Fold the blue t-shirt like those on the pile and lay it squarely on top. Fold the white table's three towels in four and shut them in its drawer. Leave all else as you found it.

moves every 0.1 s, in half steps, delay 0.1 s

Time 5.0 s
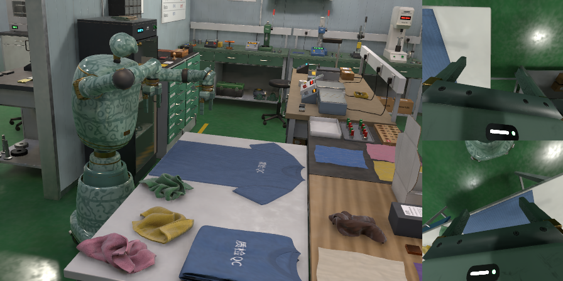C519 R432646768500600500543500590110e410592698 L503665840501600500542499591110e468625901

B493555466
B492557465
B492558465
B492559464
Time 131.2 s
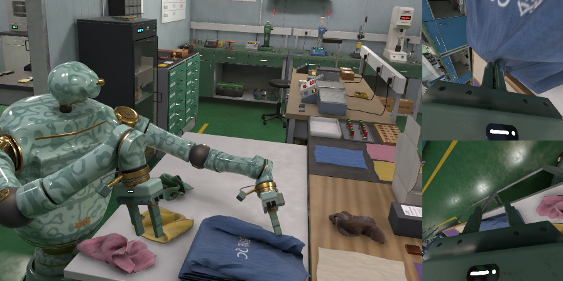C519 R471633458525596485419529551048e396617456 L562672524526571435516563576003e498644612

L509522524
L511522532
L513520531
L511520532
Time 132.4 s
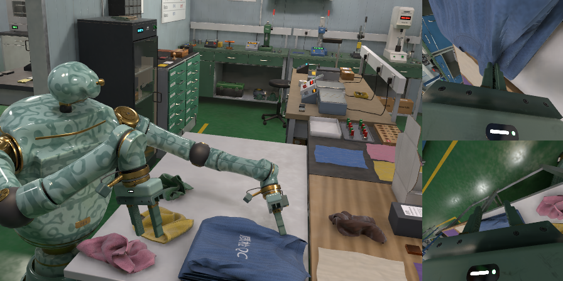C519 R471633458525596485419529551048e396618456 L570682543527575439517558579003e497646620

L506502516504500499500
L502500509
hold
hold
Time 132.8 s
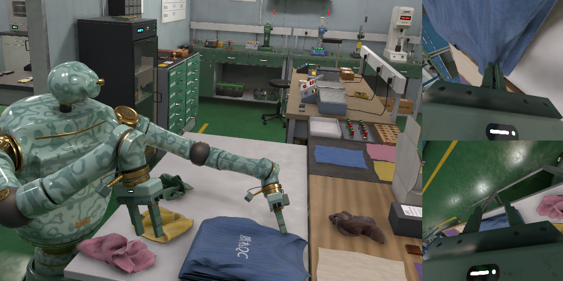C519 R471633458525596485419529551048e396617456 L571683546527576441517556581003e497646621

hold
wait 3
L501502504502500499500
L502506509504500499500
L502508512507500499500
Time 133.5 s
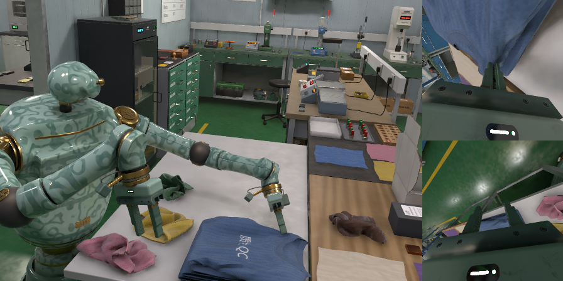C519 R471633458525596484419529551048e396617456 L571683546527577442518555581003e497646621

L502506512507500499500
hold
hold
hold
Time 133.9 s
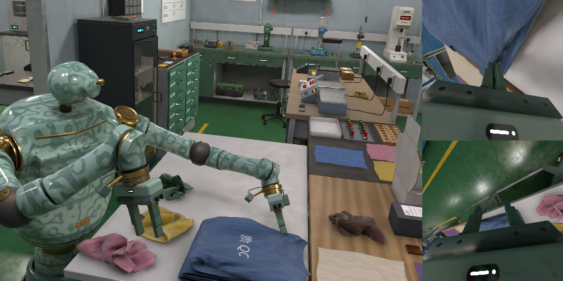C519 R471633458525596484419529551048e396617456 L571685548528579445518552583003e498645621

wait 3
L498498501500500500510
L500496503500500500512
hold
L501496502500500500507
L498496501
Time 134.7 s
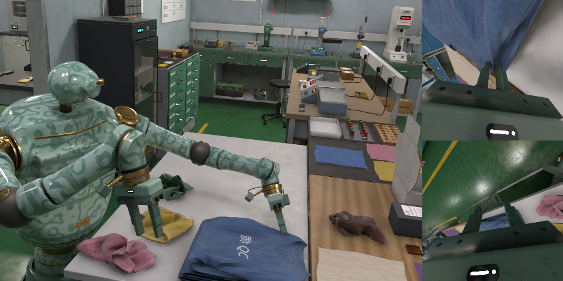C519 R471633458525596484419529551048e396617456 L571684548528579445518552583015e498645622

L498494501
hold
hold
hold
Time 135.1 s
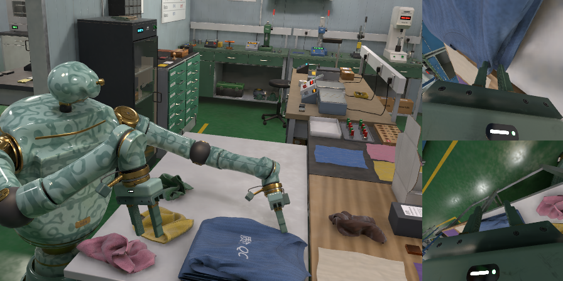C519 R471633458525596484419529551048e396617456 L571684548528579445518552583022e498645622

hold
L498492507502500499500
L498484513503500497505
L496474519506500498500
L494466524509500498507
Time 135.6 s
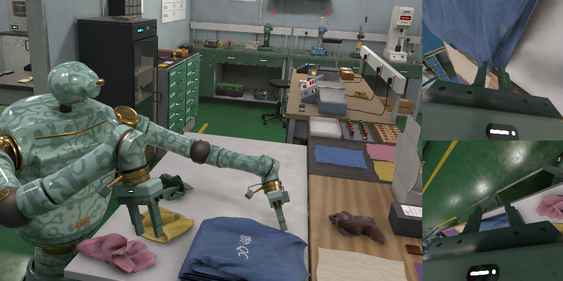C519 R471633458525596485419529551048e396617456 L571682550528579446518551584027e498644623

L492458531512500498500
L490454532514500498504
L482450525516500497500
L474450516516500497503
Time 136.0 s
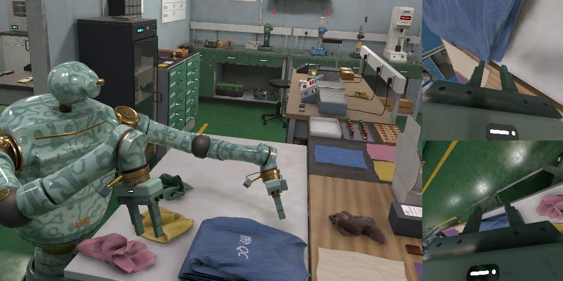C519 R471633458525596484419529551048e396617456 L570673556530583453519543588034e499640628

L471448509516500497500
L470448507516500497504
L470448507516500497500
L471446509514500498504
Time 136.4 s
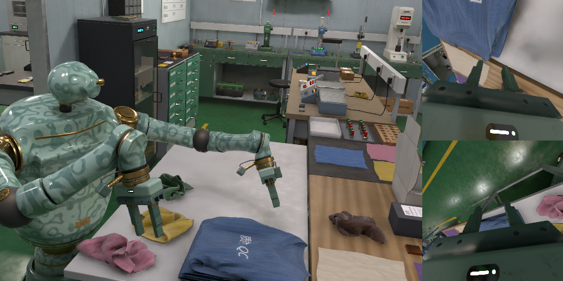C519 R471633458525596485419529551048e396617456 L564663558533587463520532593041e500635631

L471448509514500498500
L470448507516502497503
L471454506516502497500
L477458507514500498500
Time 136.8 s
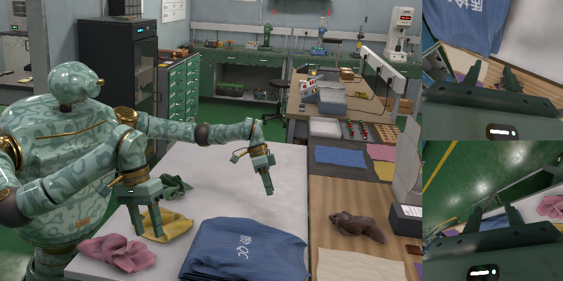C519 R471633458525596484419529551048e396617456 L558652560535590473521521596048e501630631

L481470505510500499500
L487478503506500500500
L494488502503500500500
hold
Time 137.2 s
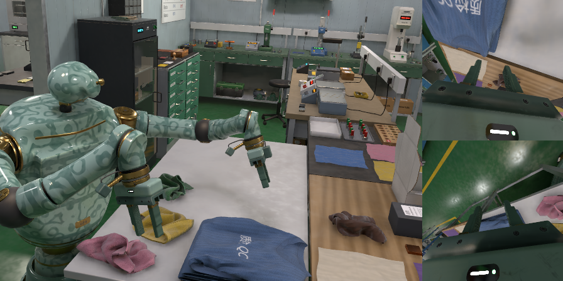C519 R471633458525596484419529551048e396617456 L555646561535591478520515597048e501625630

hold
hold
B500500504
B499501511
L498498501 B499501519
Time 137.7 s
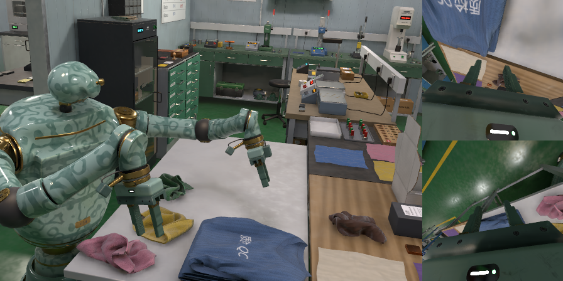C519 R472633458525596485419529550048e397617456 L555646562535591479520515597048e501625631

B498502527
B498503535
B497503543
B497503550
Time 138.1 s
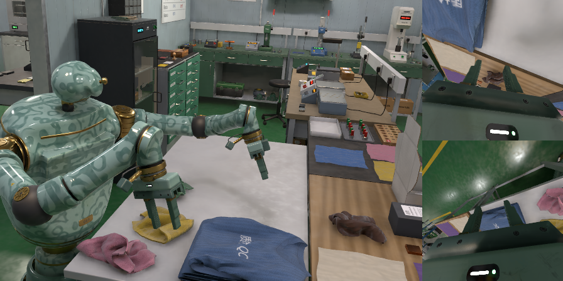C519 R482633469526596487415529543048e406617460 L556646579537591482512515598048e497625641

B497504557
B496504562
B496505568
B495505573
